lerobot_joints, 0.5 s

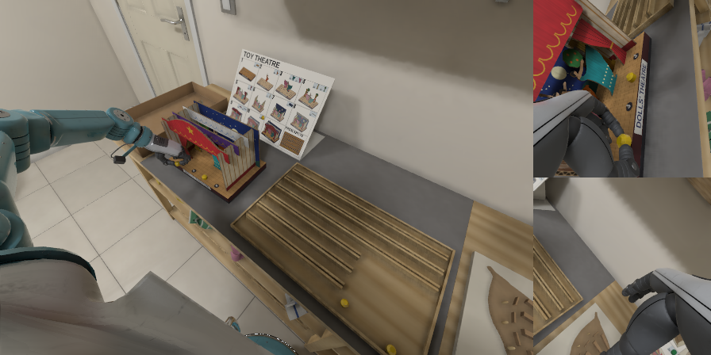R joints 41 57 8 138 68 -115 39, 394 -339 1074, 0 0 -100, 100 0 0, 96, tips 15 -12 123, 21 106 124, 4 106 125. L joints 74 75 -99 59 151 -47 -109, 466 559 790, 18 11 -98, -56 83 0, 5, tips 17 -32 106, 18 -60 107, 7 -43 68. Torso joints 275. Base. Head 28 49. Camera 149 37 1326, 58 31 -76, 47 -88 0
{"right_j1.pos": 40.7, "right_j2.pos": 56.9, "right_j3.pos": 8.5, "right_j4.pos": 138.1, "right_j5.pos": 68.1, "right_j6.pos": -115.4, "right_j7.pos": 39.1, "right_grip.pos": 100, "right_thumb_x.pos": 15.0, "right_thumb_y.pos": -12.0, "right_thumb_z.pos": 123.1, "right_index_x.pos": 21.2, "right_index_y.pos": 105.6, "right_index_z.pos": 124.2, "right_middle_x.pos": 4.1, "right_middle_y.pos": 106.3, "right_middle_z.pos": 125.3, "left_j1.pos": 73.5, "left_j2.pos": 75.0, "left_j3.pos": -99.0, "left_j4.pos": 58.6, "left_j5.pos": 150.6, "left_j6.pos": -47.4, "left_j7.pos": -109.3, "left_grip.pos": 5, "left_thumb_x.pos": 17.3, "left_thumb_y.pos": -32.1, "left_thumb_z.pos": 106.4, "left_index_x.pos": 18.1, "left_index_y.pos": -60.3, "left_index_z.pos": 107.1, "left_middle_x.pos": 6.6, "left_middle_y.pos": -43.3, "left_middle_z.pos": 68.2, "t1.pos": 274.8, "forward.pos": 0.0, "left.pos": 0.0, "turn_left.pos": 0.0, "pan.pos": 28.2, "tilt.pos": 49.2}

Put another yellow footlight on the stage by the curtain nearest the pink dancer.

{"right_j1.pos": 40.8, "right_j2.pos": 56.9, "right_j3.pos": 8.5, "right_j4.pos": 138.1, "right_j5.pos": 68.2, "right_j6.pos": -115.5, "right_j7.pos": 39.1, "right_grip.pos": 100, "right_thumb_x.pos": 15.0, "right_thumb_y.pos": -12.0, "right_thumb_z.pos": 123.1, "right_index_x.pos": 21.2, "right_index_y.pos": 105.6, "right_index_z.pos": 124.3, "right_middle_x.pos": 4.0, "right_middle_y.pos": 106.3, "right_middle_z.pos": 125.3, "left_j1.pos": 69.0, "left_j2.pos": 70.9, "left_j3.pos": -91.7, "left_j4.pos": 53.0, "left_j5.pos": 147.3, "left_j6.pos": -49.6, "left_j7.pos": -108.0, "left_grip.pos": 3, "left_thumb_x.pos": 17.0, "left_thumb_y.pos": -32.7, "left_thumb_z.pos": 105.9, "left_index_x.pos": 19.1, "left_index_y.pos": -58.2, "left_index_z.pos": 106.2, "left_middle_x.pos": 6.6, "left_middle_y.pos": -43.4, "left_middle_z.pos": 68.4, "t1.pos": 274.6, "forward.pos": -0.1, "left.pos": -0.1, "turn_left.pos": 0.0, "pan.pos": 28.2, "tilt.pos": 49.2}
